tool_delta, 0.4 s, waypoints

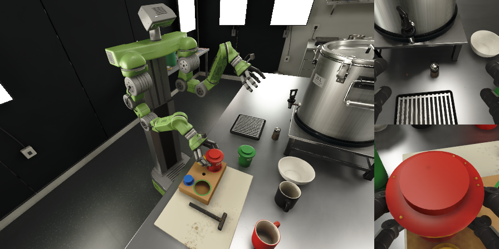R 75 654 561, 61 62 -50, -64 1 -77, 70, tips 18 -44 147, 18 41 146, -18 35 146, -18 -37 146. L 354 412 876, 63 61 -48, -60 -1 -80, 110, tips 18 63 147, 18 -63 147, -18 -63 147, -18 63 147. Base. Camera 751, -5 60 79, 100 8 0

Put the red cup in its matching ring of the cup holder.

R487499510500500500485t500510499i500480497m500486498r500516498 L500500500500500500501t500500500i500500500m500500500r500500500 B500500500
